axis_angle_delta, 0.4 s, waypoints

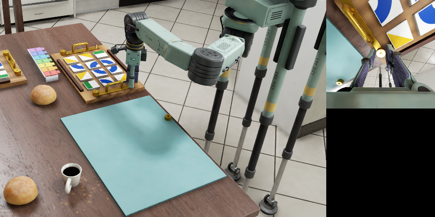R 552 -183 46, 0 0 -100, -59 -81 0, 27. Base. Camera 1369 1023 986, -51 -63 -59, -82 57 11

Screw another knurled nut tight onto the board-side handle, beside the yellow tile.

position: -0.1 0.0 0.1; rotation: 0.00 0.00 1.00 45.5
base: 0.0 0.0 0.0
